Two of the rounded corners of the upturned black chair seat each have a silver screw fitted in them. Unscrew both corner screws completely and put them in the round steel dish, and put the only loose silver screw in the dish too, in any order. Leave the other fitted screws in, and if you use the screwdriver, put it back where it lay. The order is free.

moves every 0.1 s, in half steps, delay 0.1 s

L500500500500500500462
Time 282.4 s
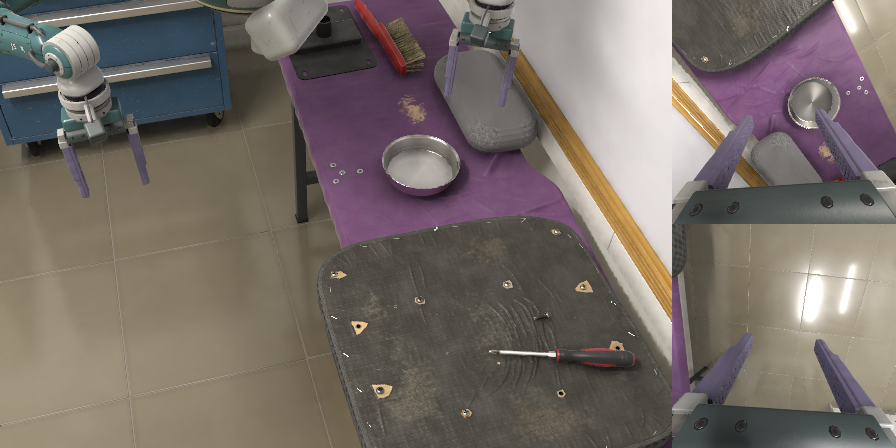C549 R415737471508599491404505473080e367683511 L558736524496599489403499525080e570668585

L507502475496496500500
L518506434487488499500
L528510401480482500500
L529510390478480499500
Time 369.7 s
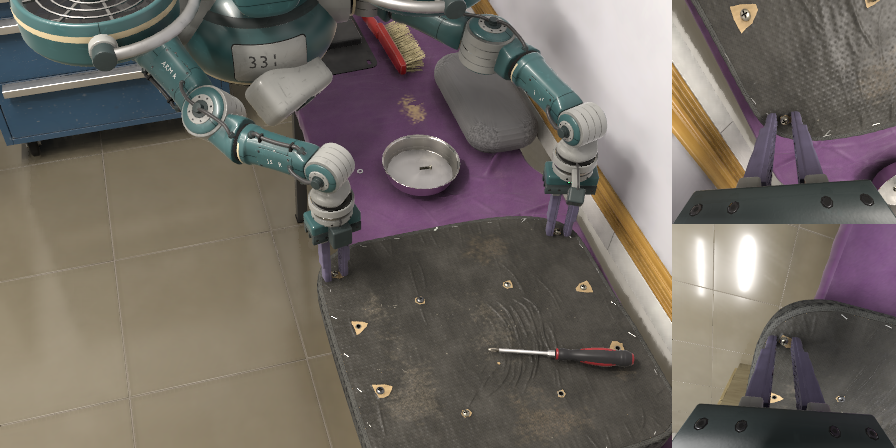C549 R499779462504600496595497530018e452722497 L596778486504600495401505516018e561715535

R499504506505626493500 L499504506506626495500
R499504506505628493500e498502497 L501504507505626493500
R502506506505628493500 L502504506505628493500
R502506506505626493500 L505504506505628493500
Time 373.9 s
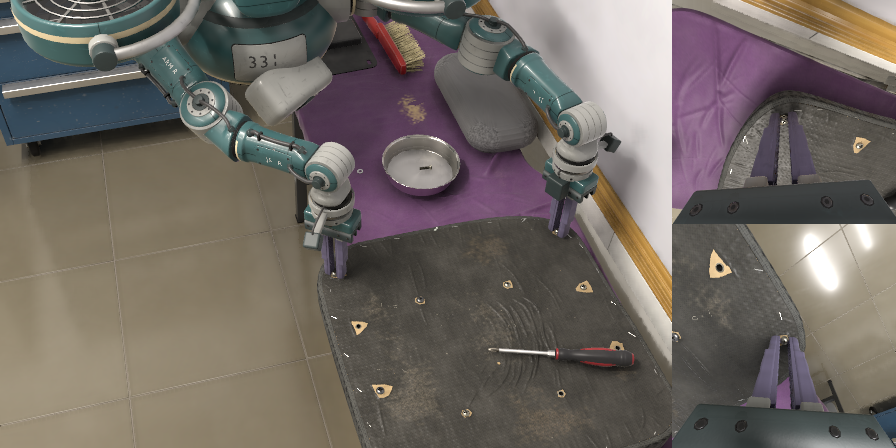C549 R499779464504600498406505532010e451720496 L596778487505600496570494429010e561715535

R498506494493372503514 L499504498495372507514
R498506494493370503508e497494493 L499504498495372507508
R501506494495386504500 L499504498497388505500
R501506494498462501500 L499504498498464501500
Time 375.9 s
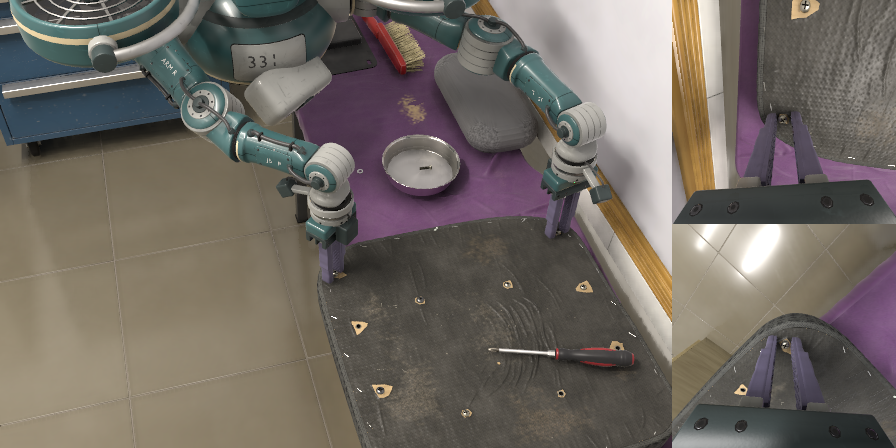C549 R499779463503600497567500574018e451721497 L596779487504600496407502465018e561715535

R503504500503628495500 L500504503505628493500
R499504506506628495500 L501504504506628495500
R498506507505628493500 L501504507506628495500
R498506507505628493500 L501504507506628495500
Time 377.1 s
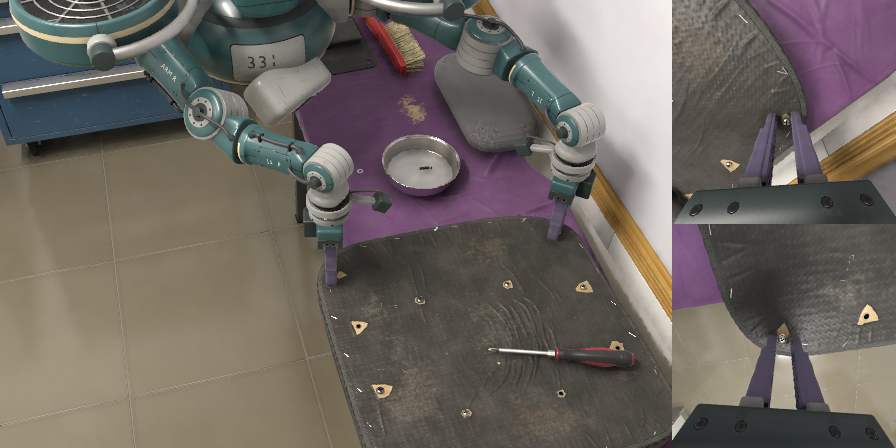C549 R498779462502600496491497400016e452723498 L595779487503600497553501585018e561715534

R510504500499540496500 L508502501500538497500
hold
L505502496499502498500
hold
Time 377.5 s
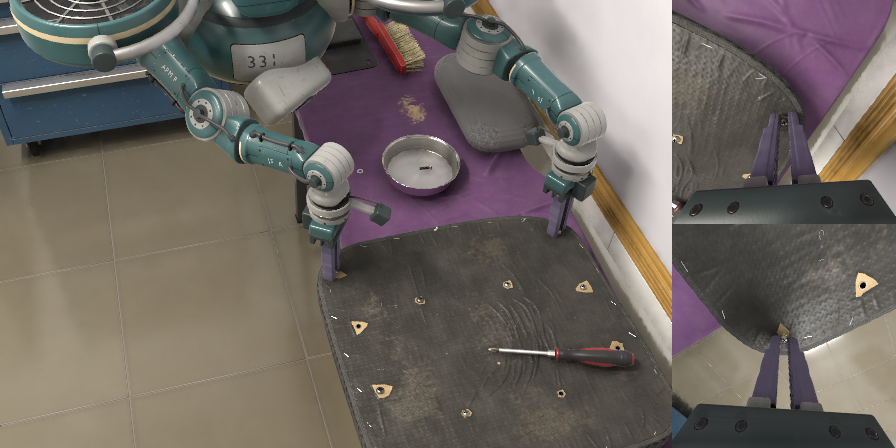C549 R498779463502600497465498406010e453723498 L595779488503600497573500568010e561715534

hold
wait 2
R510504497498492497500 L505502496499492498500
R510504497496454498500 L503502495497452500500
R510504497496408501500 L503502495496408501500
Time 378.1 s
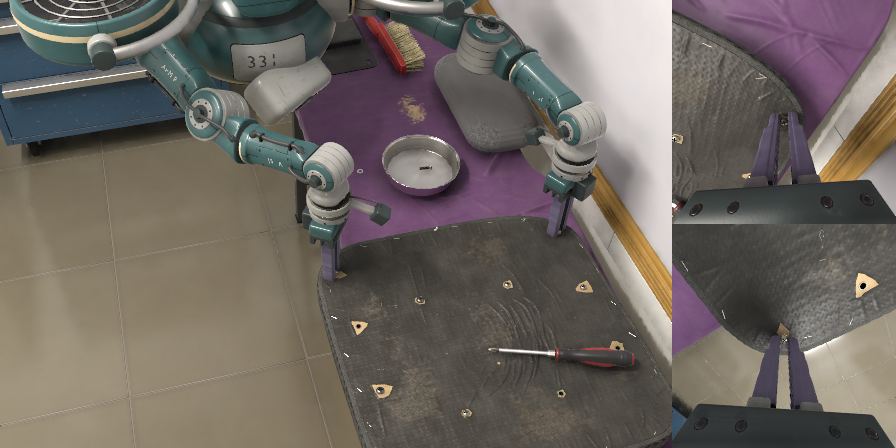C549 R498779463502600497467498405010e453724498 L595779488503600497572500570010e561715534

R509504498494376502500 L505502496494380502500
R507504499494370502500 L505502496493374503500
R508504501496370501500 L506502498491370505500
R507504502497370502500 L504502499491368505500
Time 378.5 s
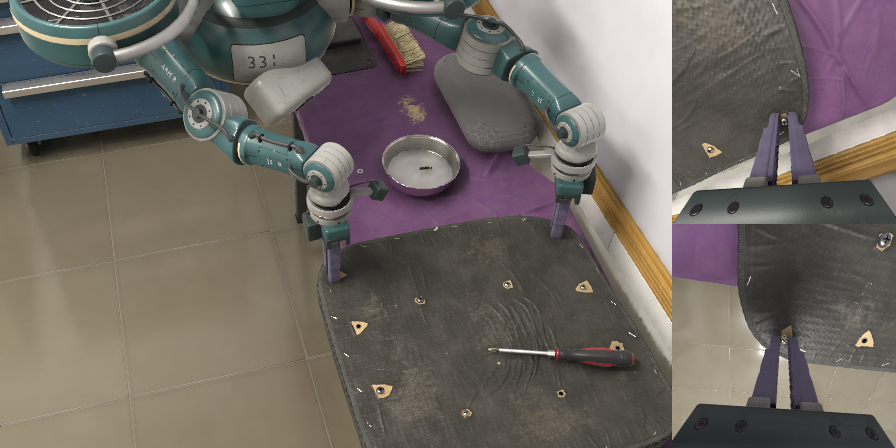C549 R498779462503600496541495409010e452723498 L595779487504600497506503600010e561715534

R507504505498370504500 L506502501494370505500
R505504506497370505500 L504502502494370505500
R503504507497370505500 L504502502495372504500
R502504509497370505500 L502502503495370504500
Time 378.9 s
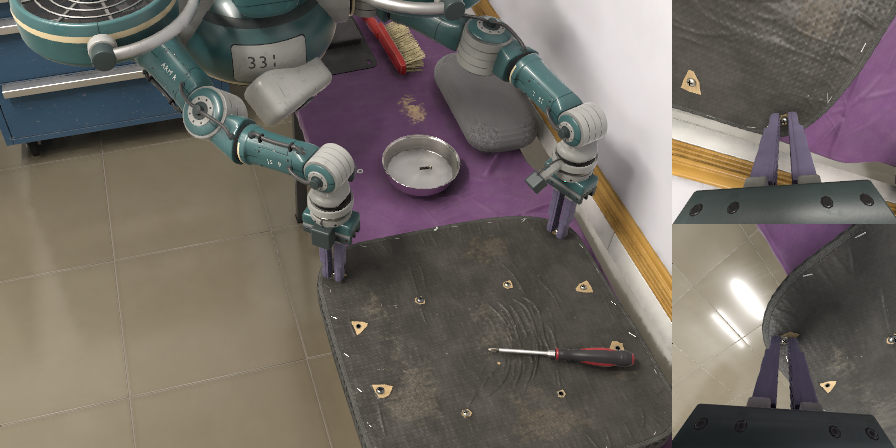C549 R499778462504600495595495468010e452722497 L595778487503600496430505571010e561715534

R502504509497368505500 L502502503495368504500
R499506508497370505500 L501502504494370505500
R497504510498370507500 L501502504494372505500
R496504508496372508500e496488495 L499502506494374505500
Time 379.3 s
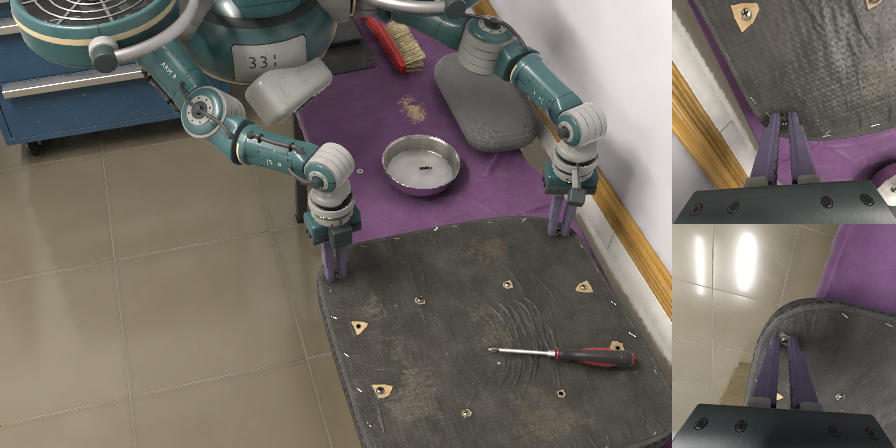C549 R500778462505600495587498550010e451722497 L596778486504600495400504494010e561715535

R493504508496370508500 L499502506497372505500
R492504506496370508500 L498502504495372507500
R491504505496370508500 L497502505495372507500
R491504502495370507500 L495502504494372505500
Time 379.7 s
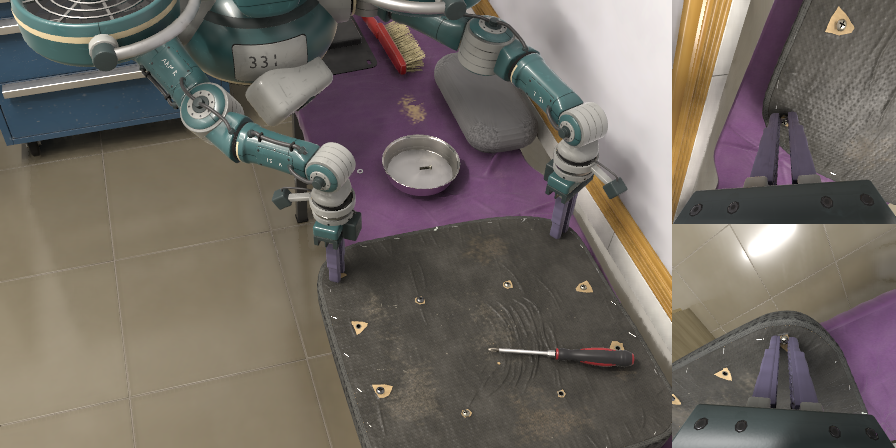C549 R500778463505600496522503598010e451721496 L596778487504600496437499422010e561715535

R491504502495372507500 L495502504495374507500e502490503
R492504499493370508500 L494502502495374507500
R490504497493370508500 L496502501495374507500
R492504496492372506500 L496502501495374507500
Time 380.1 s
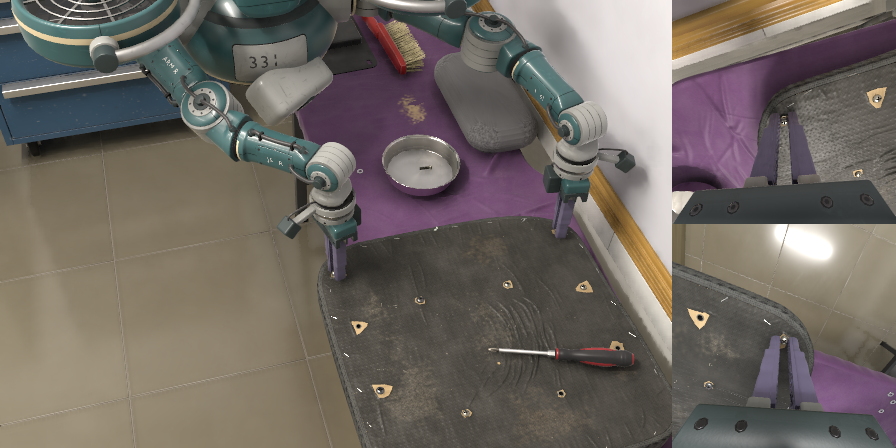C549 R500779463504600497442505582010e451720496 L596778487505600496515495401010e562714535

R493504495494372505500 L494502499495372507500
R495504494494370505500 L496502498495372507500
R495504494494372505500 L496502498495374507500
R497504493493370503514 L496502498494374505514
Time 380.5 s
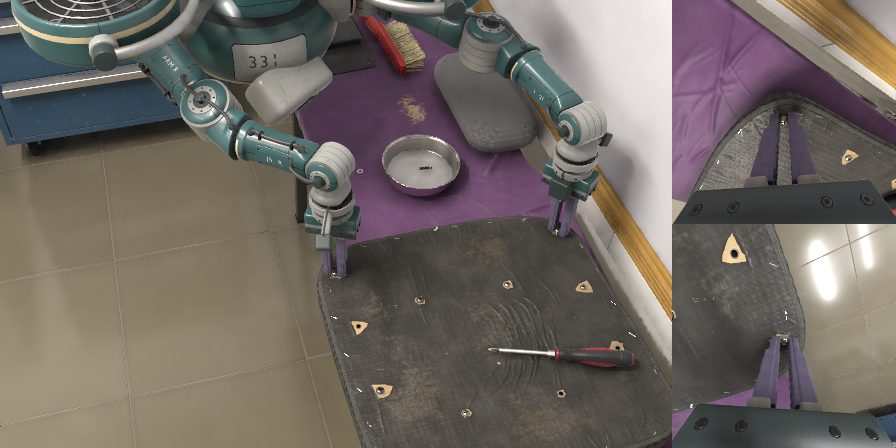C549 R499779464504600498401504513010e451719496 L596778487504600496583494445010e561714535

R499502493493370503508 L498502497494374505508
R499502493493386503500 L498502497494390505500
R502502493496462501500 L499502496497464502500
R498502494500550500500 L498500497502552499500
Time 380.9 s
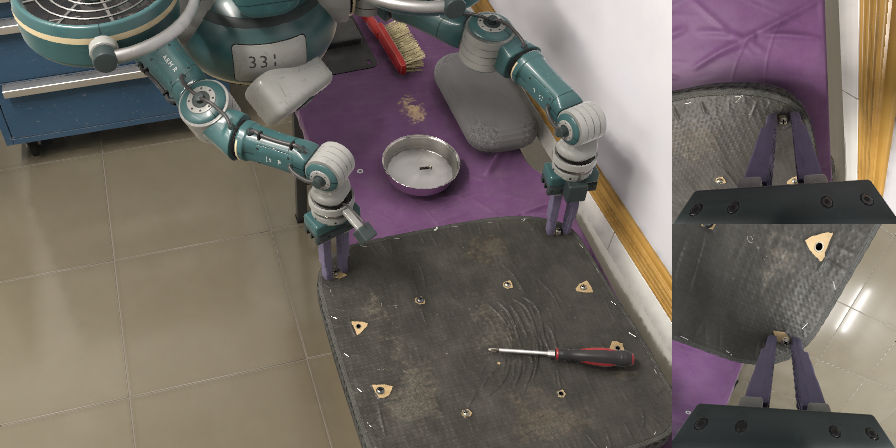C549 R499779464504600497416502445018e450719495 L596778487505600496599496512017e561714535

R500502497503608495500e502496499 L496502498505610496500
R498502501505624496500 L500500503506626495500
R500502503503626495500 L500502503506628495500
R501502504506628495500 L501502502506628495500
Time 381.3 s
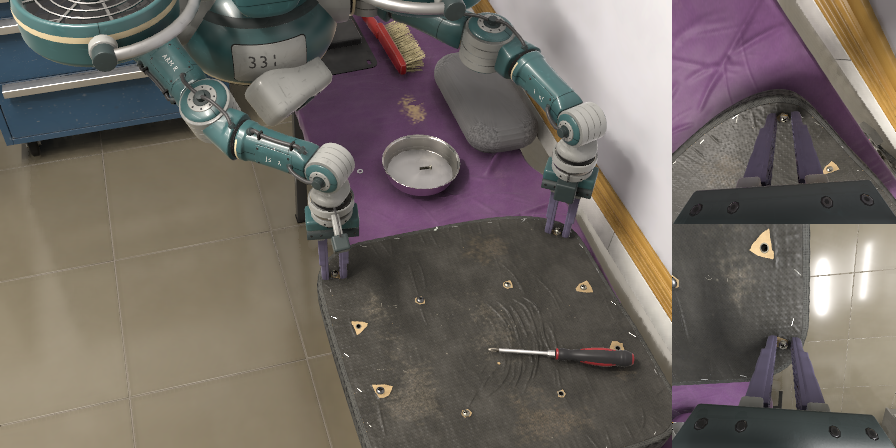C549 R499779462503600496400503502018e451719496 L595778487504600496588495453018e561714535

R501502504505626493500 L501502502505626493500
R501504504505626493500 L502500503505626493500
R501504504505626496500 L502502503505626493500
R502504503506628495500 L502502503506626495500
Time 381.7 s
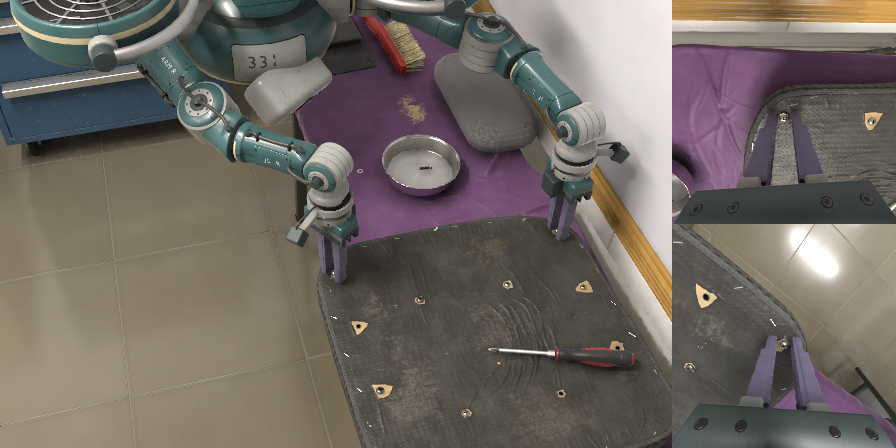C549 R499778462504600496434505575018e450720495 L595778487504600496524495403018e561714535

R504504505506626495500 L502502503505626493500
R504502505505626493500 L502500503505626493500
R505502503503628495500 L502500503505628493500
R505502503503628495500 L503500500505626496500
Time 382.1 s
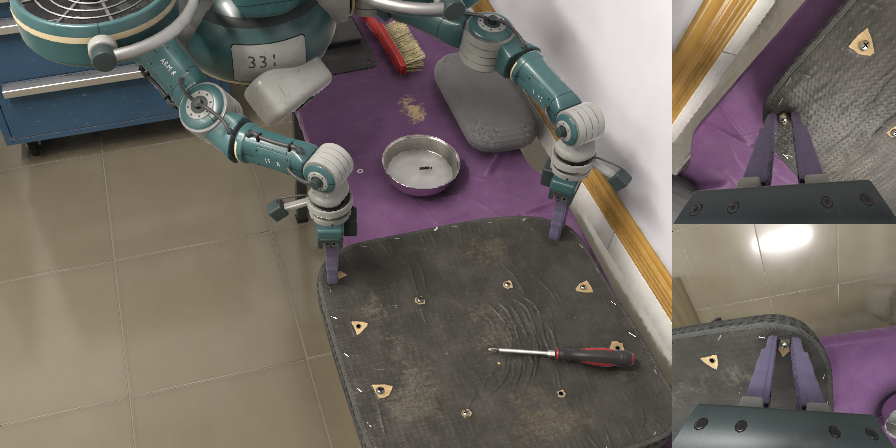C549 R499779463504600497512503599018e451721496 L595779487505600496444499417018e562714536

R504502502503626495500 L502500499505626496500
R503502500503628495500e500502500 L500500500505628496500
R499502498505626496500 L500500500505626493500
R499502498506628495500 L500500500505628493500
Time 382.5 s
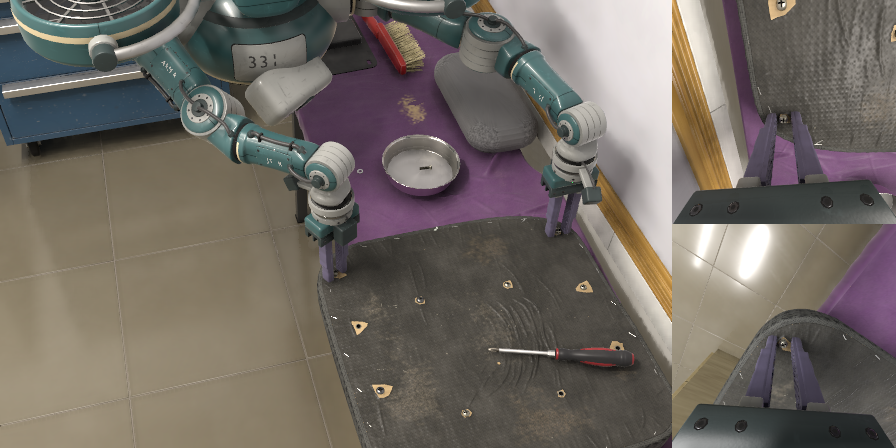C549 R499779463504600496581499558018e451722497 L596778487504600495401503485018e561714535

R498502501505626493500 L501500502506626495500
R500502503503626495500 L500502503506626495500
R500502503505626496500 L500502503506626495500
R501504504506626495500 L500502503506626495500
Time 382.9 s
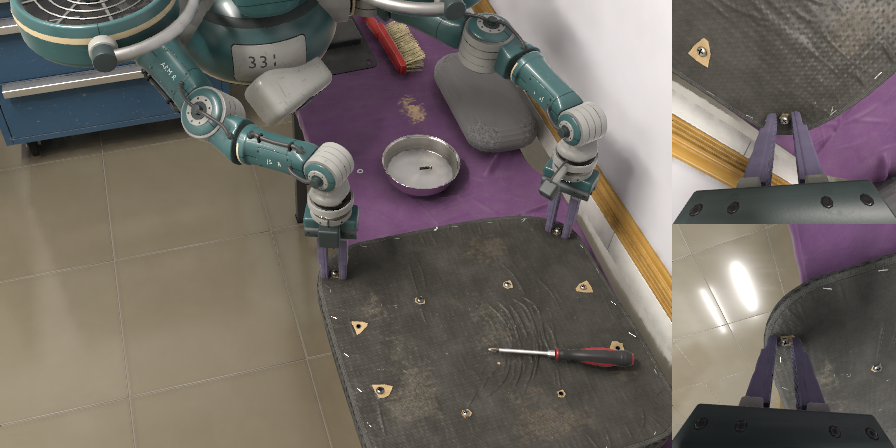C549 R499778462504600496598496479018e451722497 L595778487504600495423506563018e561714535

R502504503505626493500 L501502504506626495500
R502504503505626493500 L500502503506626495500
R504504505505628493500e500502500 L501502504505628493500
R504502505505626493482 L502500503505626493482
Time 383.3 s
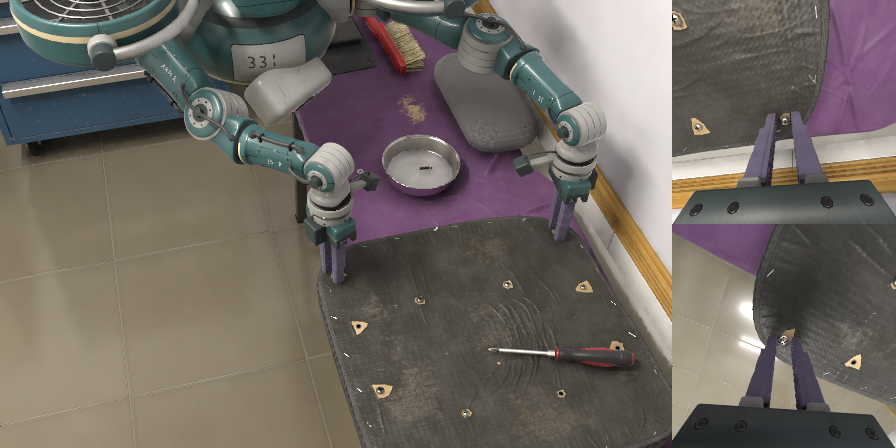C549 R499779462503600496551495414018e452723498 L595778487504600496494504600018e561714534

R504502505503628495500 L504500505506628495500
R504504505503618495500 L501500502506618495500
R503502500502582496500 L502500499503582498500
hold
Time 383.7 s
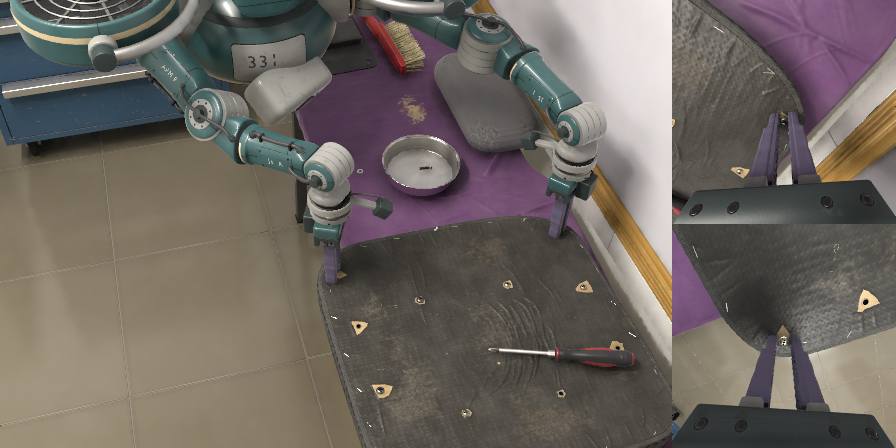C549 R499779463503600497474497404015e452724498 L595779487504600496567500574010e561714534

hold
R504502499
hold
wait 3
R504502499500492500500 L502500499500492500500
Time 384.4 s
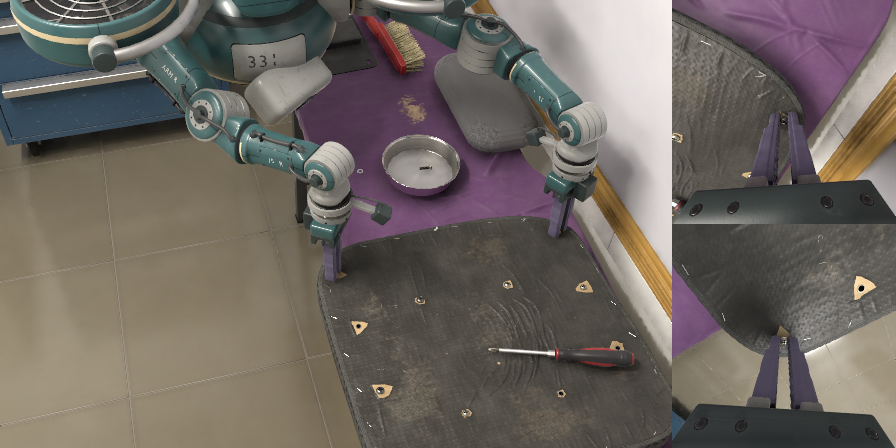C549 R499779463503600496465497406010e453724498 L595779487504600496573500568010e561714534

R504502499498454501500 L502498499498454501500
R504502499497410502500 L502498499495410504500
R504502499497380502500 L502498499494382505500
R504502499495372504500 L502498499494374505500
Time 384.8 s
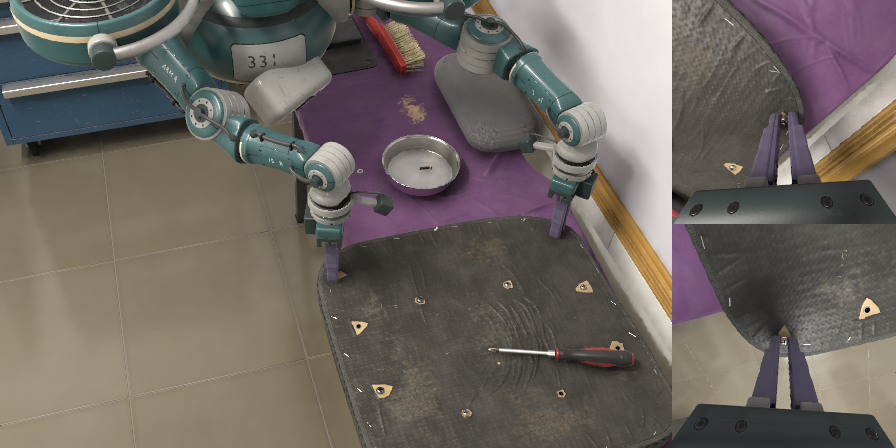C549 R499779463503600496501496400010e453723498 L595779487504600496543502590010e561714534

R504502502495370504500 L502498499494374505500
R504502502495368504500 L500498500494372505500
R502502503495370504500 L501498502494374505500
R502502503497370505500 L501500502494374505500
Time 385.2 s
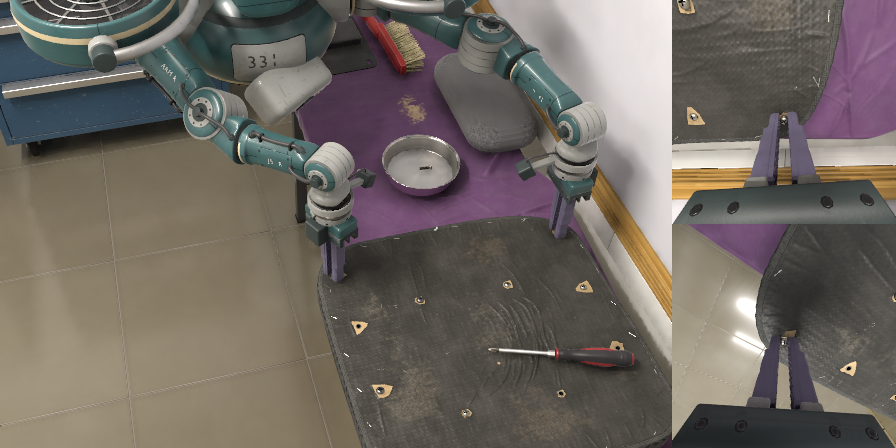C549 R499779462503600496574494433010e452723498 L595778487504600496463505593010e561714535

R501502504497370505500 L501500502494374505500
R501502504497370505500 L501500502494372505500
R499502506497372505500 L501500502495374507500
R498502504497372505500e497488493 L500500503495372507500
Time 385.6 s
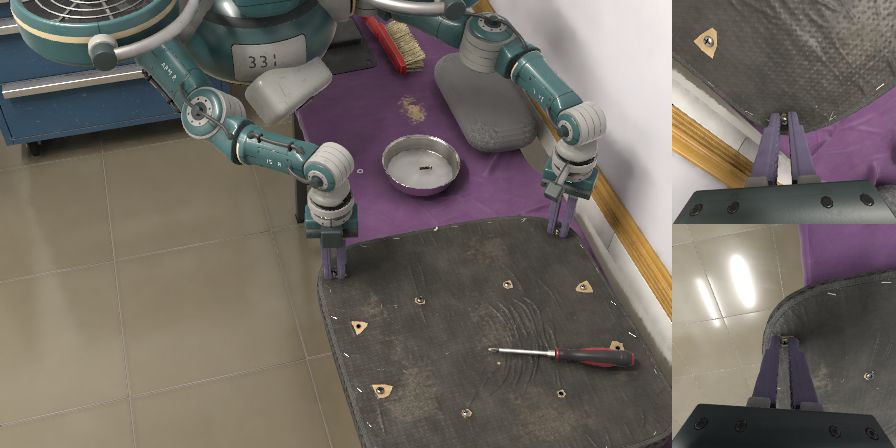C549 R499778462504600496600496500010e451723497 L596778487504600495411506545010e562714535

R498502504496372508500 L500500503497374505500
R498502504495372507500 L500500503495372504500
R497502502495372507500 L500500503494374505500
R497500502497370505500 L500500503494372505500
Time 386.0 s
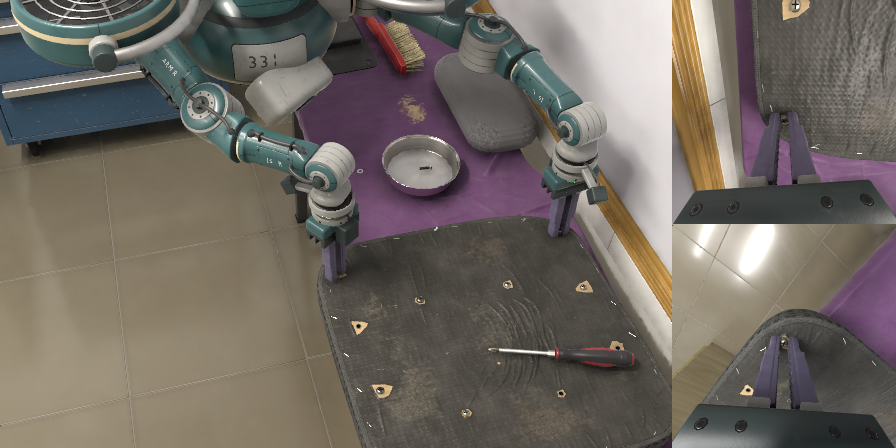C549 R500779462504600496559501581010e451721496 L596778487505600496411502454010e561715535

R497500502495372507500 L498500501495374507500
R496500501495372507500 L497500502495372507500
R496500501494372505500 L497500502495372507500
R496500501494374505500 L498500501494374505500
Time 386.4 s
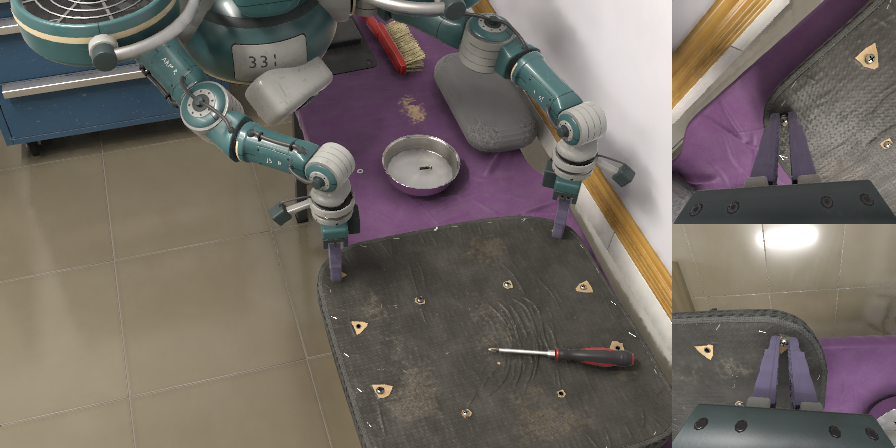C549 R500779463504600497480504598010e451720496 L596778487505600496474497403010e561715535

R496500498494374505500 L497500500495374507500
R496500498495372507500 L497500500494374505500
R496500498495374507500 L497500500495374507500
R496500498494372505500 L497500500494372505500
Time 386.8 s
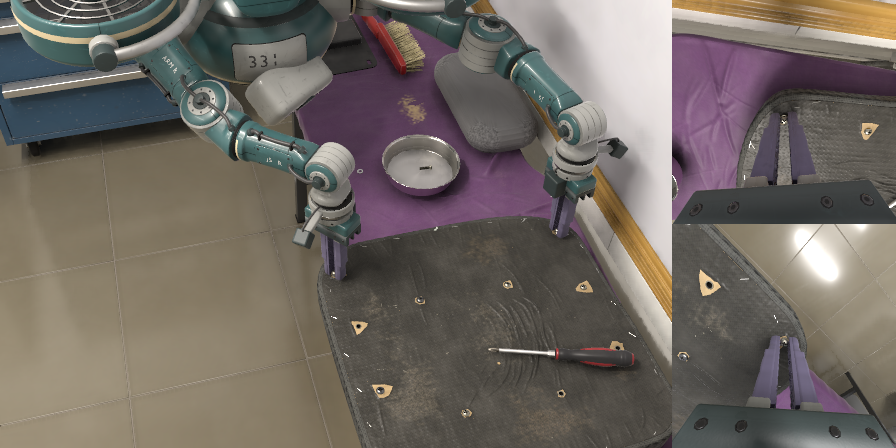C549 R499779463504600497420505559010e451720496 L596778487505600496545494411010e561715535

R498500497494374505500 L497500500495374507500
R498500497494374505514 L497500500494374505515
R499500498494374505508 L499500498495374507508
R499500498495390504500 L499500498495390504500
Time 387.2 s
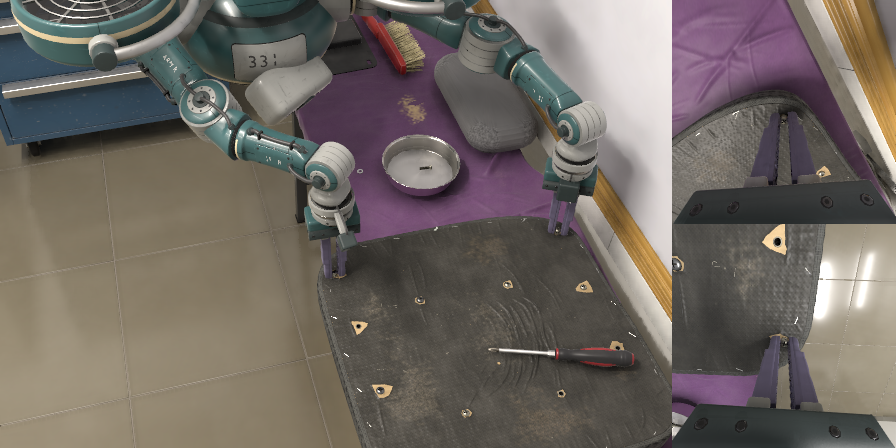C549 R499778463504600497405502470010e451719496 L596778487505600496598495483010e561715535

R500500497498464501500 L499500498498464501500
R500500497502552499500e503492500 L499500498502552499500
R503500500505610496500 L501500502505610496500
R500500500505626496500 L500500500505626496500
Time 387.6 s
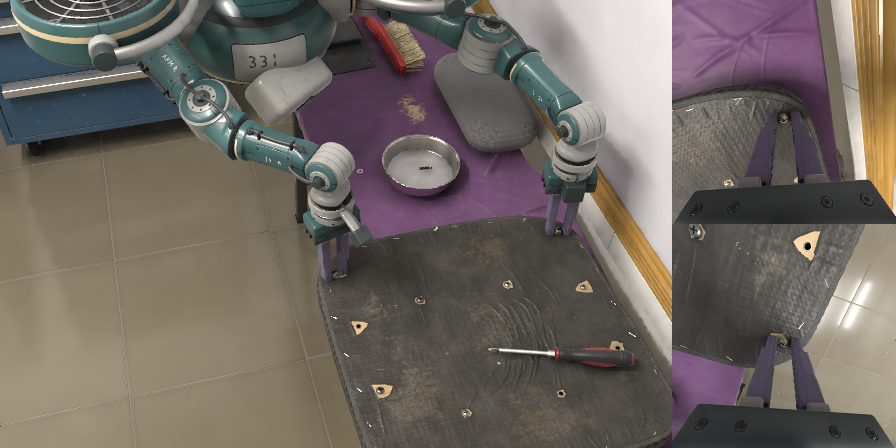C549 R499779463503600496408502462018e451719496 L596778487504600496600495492018e561715535

R500500500503626495500 L500500500506626495500
R498500501503626495500 L500500500506626495500
R500500500503626495500 L500500500505626493500
R501500502506626495500 L500500500503626495500
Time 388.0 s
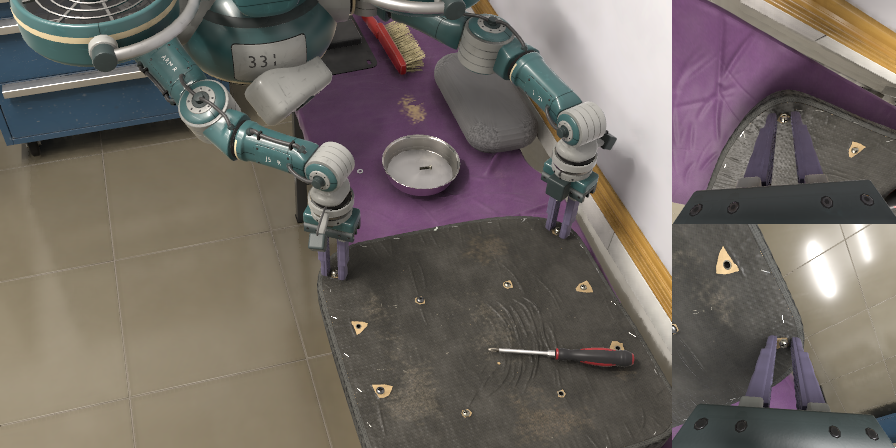C549 R499778463504600496410505542018e450719496 L595778487504600496561495421018e561715535

R501500502506626495500 L500500500505626496500
R500500500505626496500 L502500499506626495500
R500500500505626496500 L502500499506626495500
R500500500505626496500 L500500500505626493500
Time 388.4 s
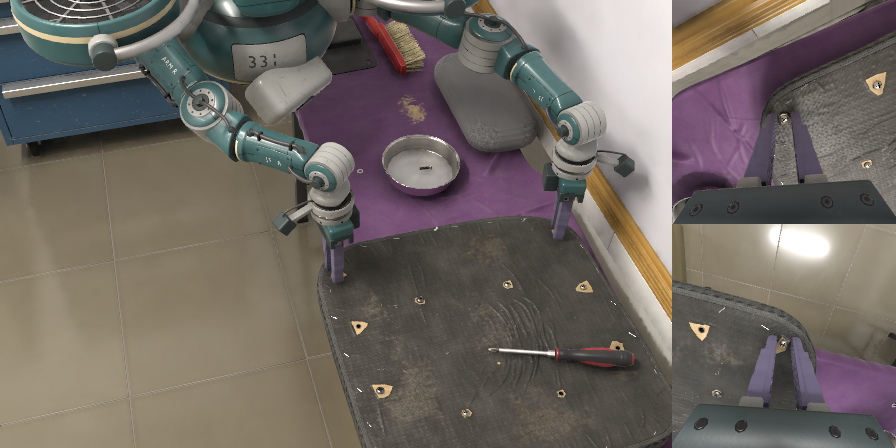C549 R499778463504600497470504595018e451720496 L596778487504600496483497401018e561715535

R500500500503628495500 L500500500503628495500
R498500501505626496500 L500500500505626496500
R498500501505626496500e497500500 L500500500506626495500
R500500500506626495500 L499498498506626495500
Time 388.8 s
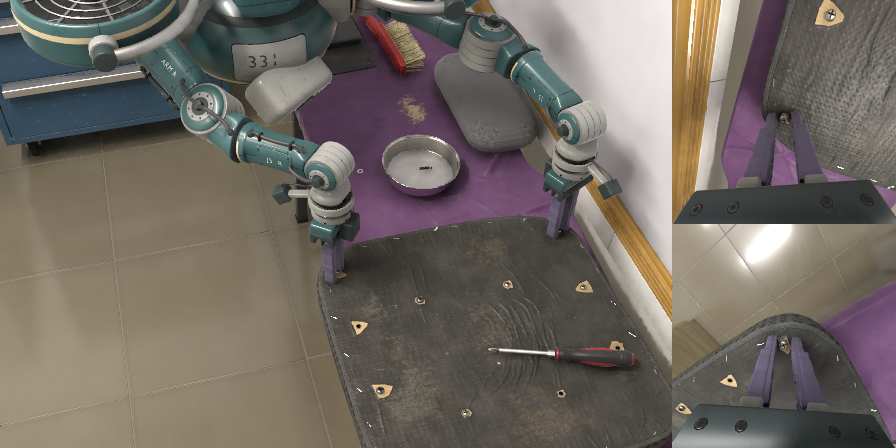C549 R499778463504600497551501586018e451721496 L596778487504600496416501446018e562715535

R500500497503626495500 L500500500505626493500
R500500500503626495500 L500500500505626496500
R500500500503626495500 L501502502505626496500
R500500500506626495500 L500500500505626496500
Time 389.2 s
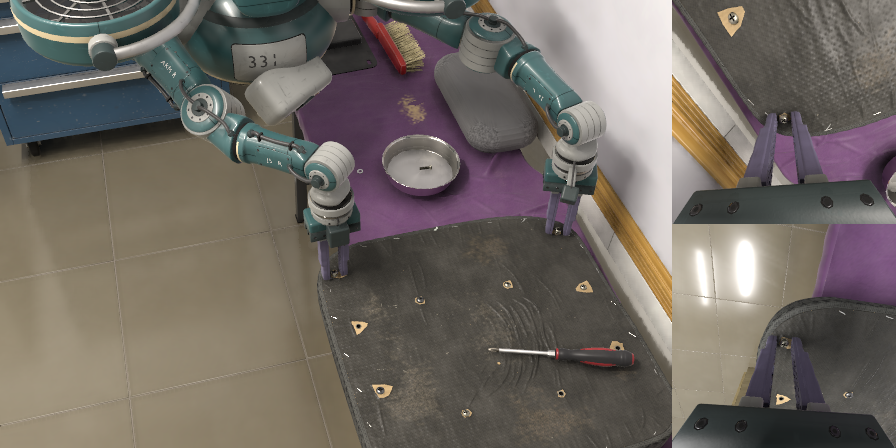C549 R499778463504600496598497520018e451722497 L596778487504600496404505527018e561715535

R500500500506626495500 L500500500505626493500
R501500502505626496500 L500500500505628493500
R500500500503626495500 L501500502506628495500
R500500500503626495500 L498500501506624495500
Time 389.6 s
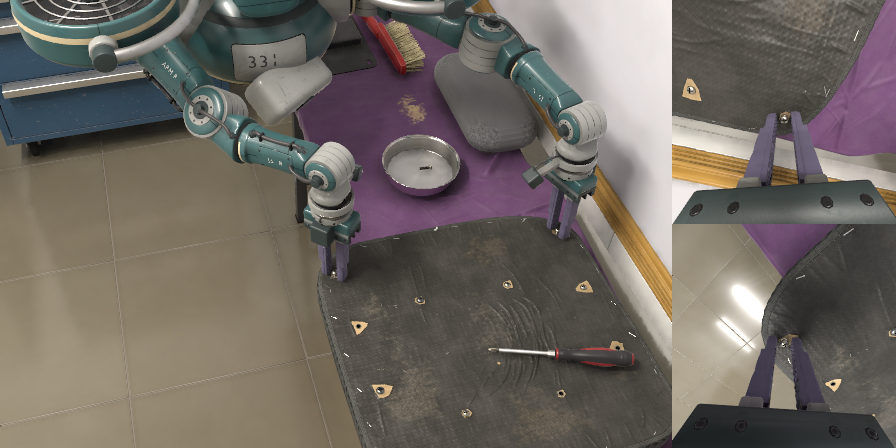C549 R499778463503600496581495441018e452722497 L596778487504600496455506589018e561715535

R499500498503628495500 L498500501506626495500
R500500500505626496482e504496502 L500500500506626495482
R501500502506626495500 L500500500506626495500
R500500500503620495500 L499500498505620496500
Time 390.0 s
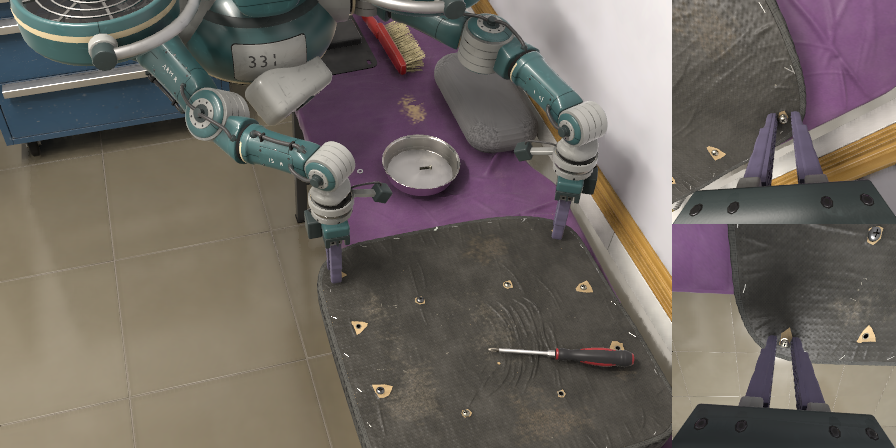C549 R499778463504600496521495402018e452723498 L596778487504600496525503597018e561714534

R500500500502580496500 L500500500503580498500
R500500500502536499500 L501500502502538499500
hold
L500500500
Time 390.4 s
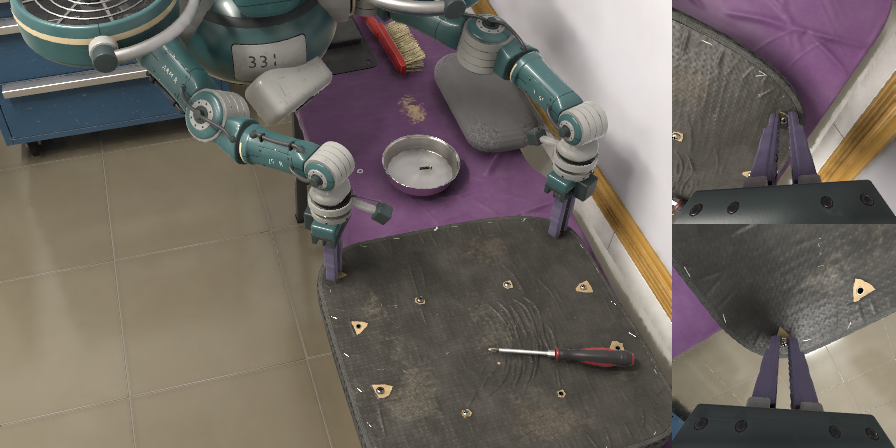C549 R499778463504600496466498406010e452724498 L596778487504600496573500568010e561714534

R500500500500500500500
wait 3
R500500500500492500500 L500500500500492500500
R500500500498454501500 L500500500498454501500
R500500500495410504500 L500500500495410504500
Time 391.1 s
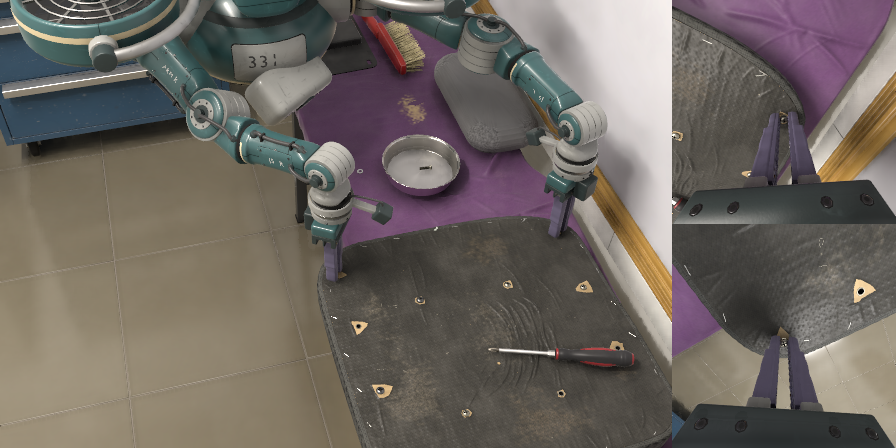C549 R499778463504600496469498405010e453723498 L596778487504600496571500571010e561714534

R500500500495382504500 L500500500494382505500
R500500500494376505500 L500500500494376505500
R500500500497374505500 L500500500495374507500
R500500500495374507500 L500500500494374505500
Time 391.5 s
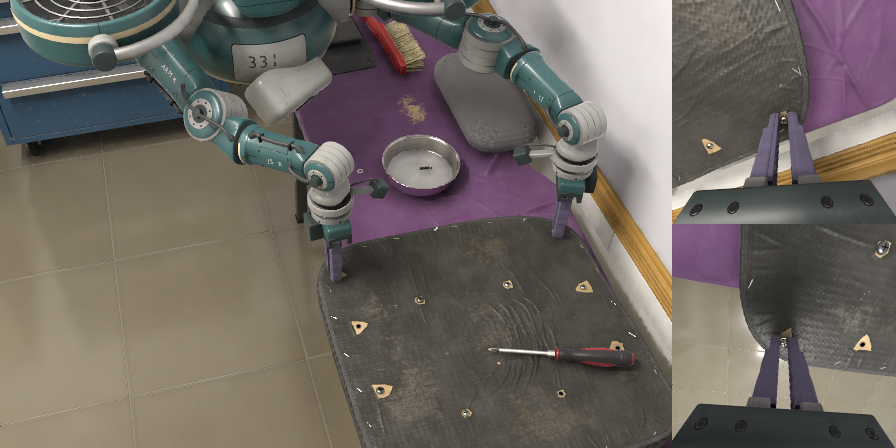C549 R499778463504600496542495409010e452723498 L596778487504600496504504600010e561715535

R500500500497372505500 L500500500494372505500
R501500502495374504500 L500498500494372505500
R500500503495374504500 L500498500495372507500
R498500501494374505500 L501498502495374507500
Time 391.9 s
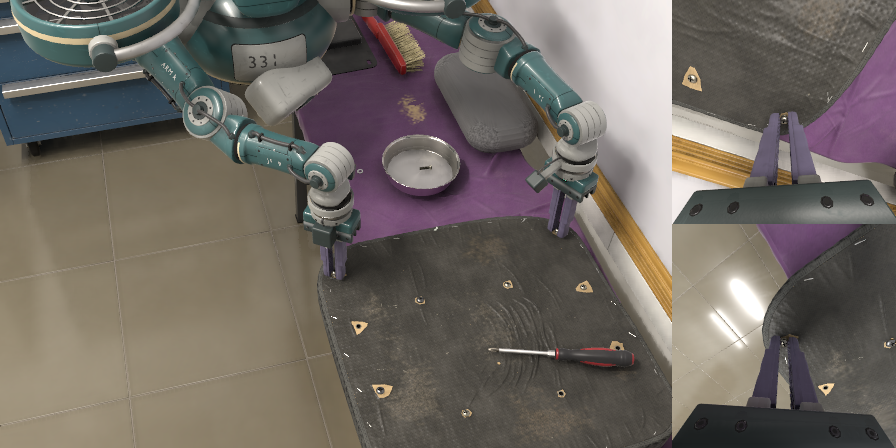C549 R499778463504600496592495461010e452722497 L596778487504600496436506577010e561715535

R498500501495372507500 L501498502495374507500
R498500501495374507500e498486494 L500498503494374505500
R498500501495372507500 L500498503495372504500
R498500501495374507500 L500498503497374505500
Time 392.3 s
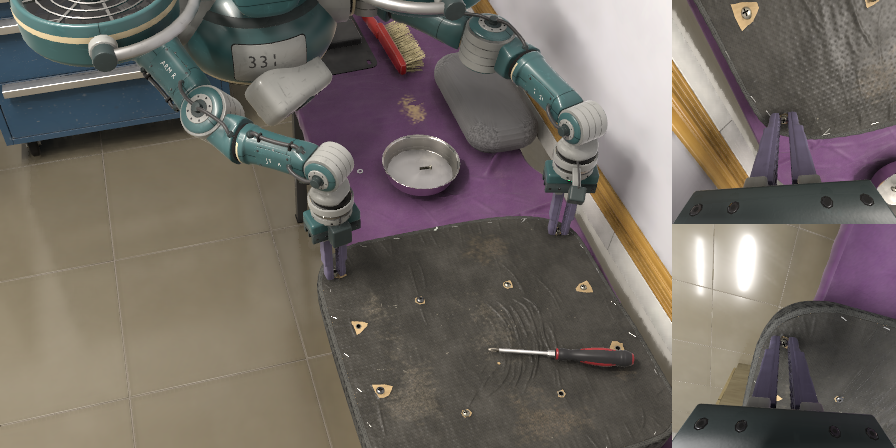C549 R499778463505600496586498551010e451722496 L596778487504600495400504494010e561715535

R498500501495374507500 L498498501495374507500
R498500501495374507500 L498500501495372507500
R498500501495372507500 L498500501495372507500
R498500501494372505500 L498500501495372507500
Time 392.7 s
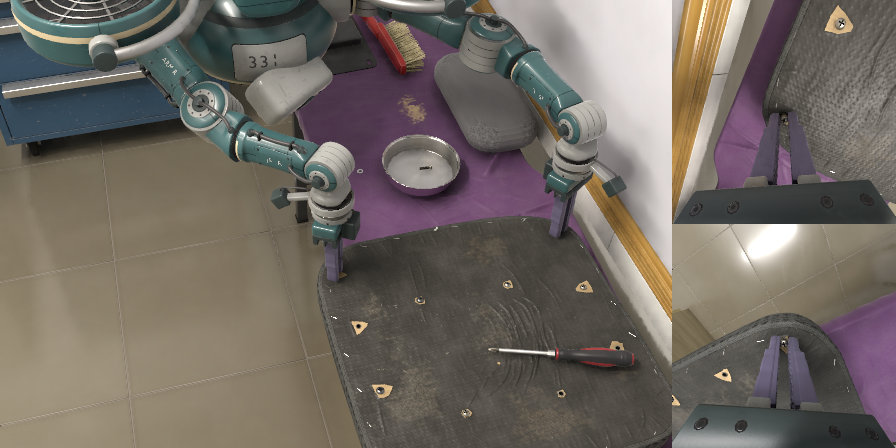C549 R499778463504600497521502598010e451720496 L596778487504600496437499422010e562715535

R497500500494374505500 L498500501494374505500
R497500500495374504500 L498500501495374504500
R497500500497374505500 L498500501495374507500
R497500500494374505500 L497500500495372507500
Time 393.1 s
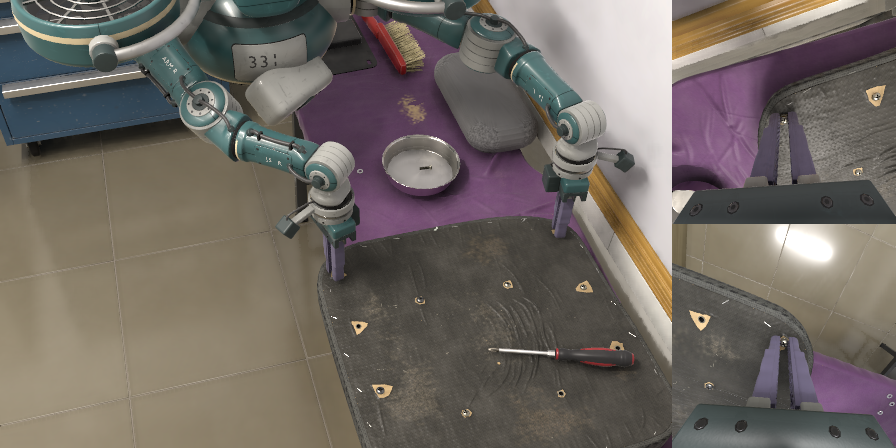C549 R499778463504600497451505587010e451720496 L596778487505600496505495400010e562715536

R497500500494372505500 L497500500495372507500
R497500500494372505500 L497500500495372504500
R499500498495374507500 L497500500494374505500
R499500498495374507514 L499500498494374505514
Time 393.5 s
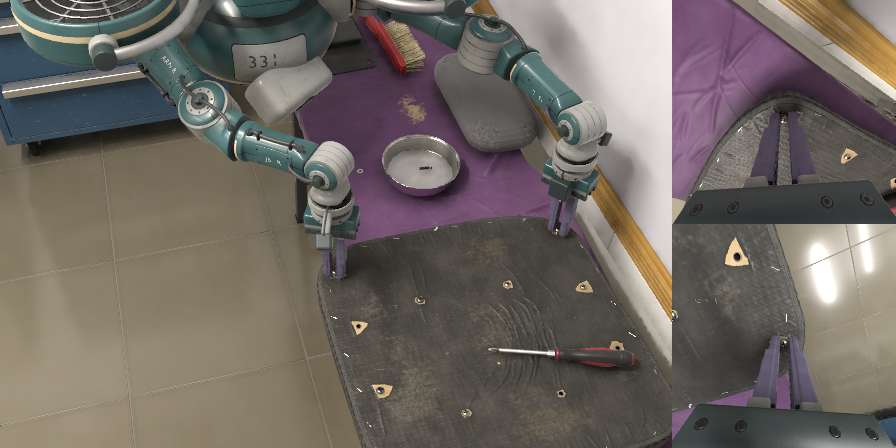C549 R499778463504600496401504511010e450719495 L596778487505600497583494445010e561715535

R499500498497374505508 L499498498495374507508
R499498498495388504500 L499498498495390507500
R499498498498466501500e495494497 L499498498497466502500
R500500500502552499500 L501500502502552499500
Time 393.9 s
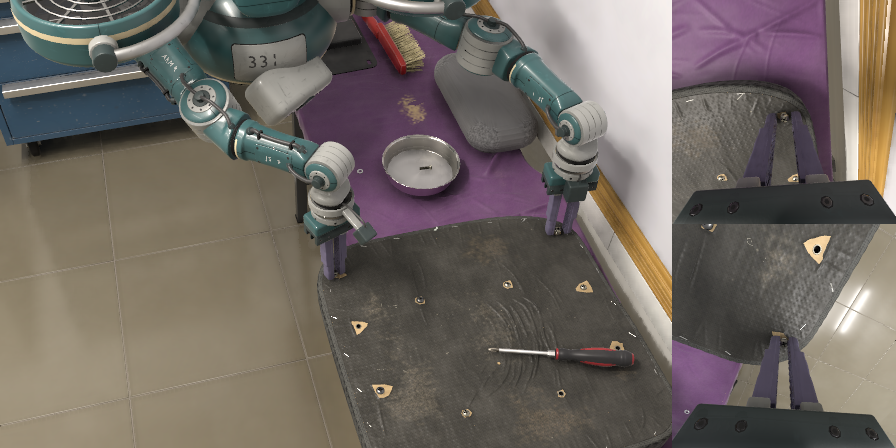C549 R499778463504600497420501440011e451719496 L596778487504600496598497517023e560715534

R500500500505610496500 L500502500505610496500
R501500502505626496500 L500500500505626493500
R500500500503626495500 L500500500505626493500
R501500502503628495500 L501500502505628493500
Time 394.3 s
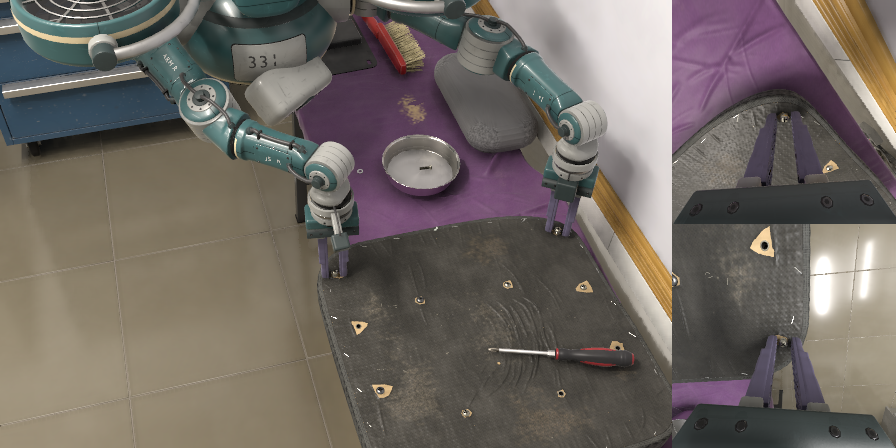C549 R499778463503600497400504502018e451718495 L596778487504600496588494453018e561715534

R500500500505626496500 L500500500506626495500
R499500498505626496500 L500500500506626495500
R500500500505626496500 L500500500506626495500
R500500500503628495500 L500500500505628496500
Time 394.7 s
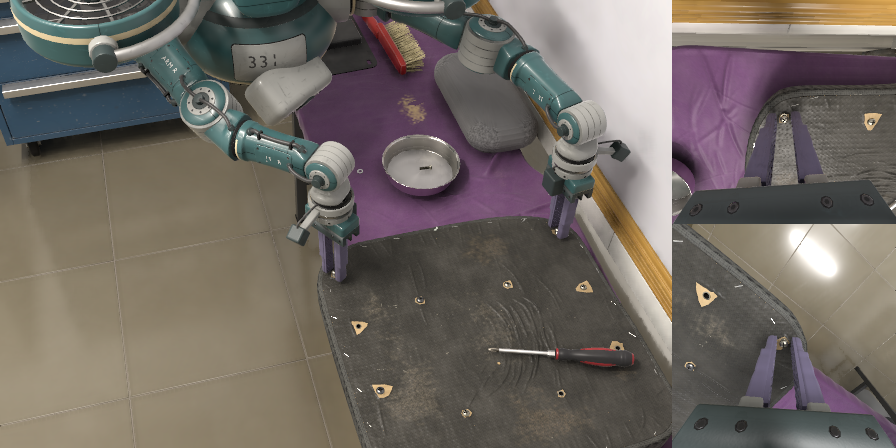C549 R499778463504600496434505575018e451719496 L596778487504600496524495403018e561715535

R500500500506626495500e497496500 L500500500503626495500
R500500500506628495500 L500500500503626495500
R500500500505626496500 L500500500505626493500
R501500502505626496500 L500500500506626495500
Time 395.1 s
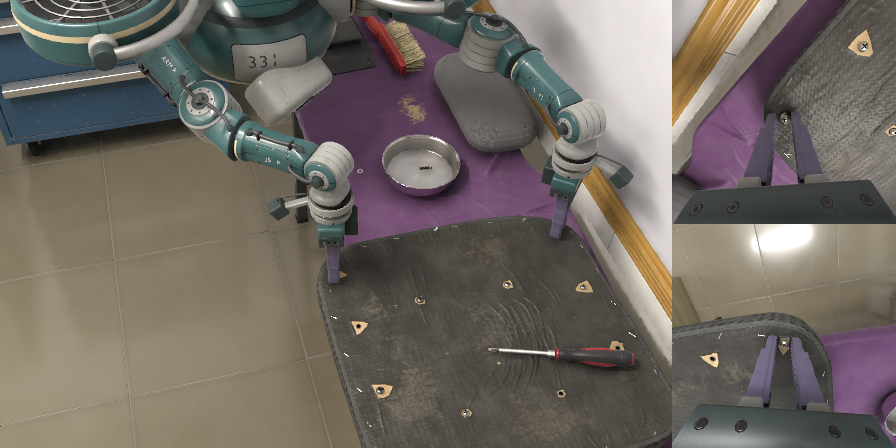C549 R499778463504600497512503599018e451719496 L596778487504600495445499417018e562715536

R500500500505626496500 L500500500506626495500
R500500500503626495500 L500500500506626495500
R500500500503624495500 L500500500505626496500
R498500501503626495500 L500500500505626496500
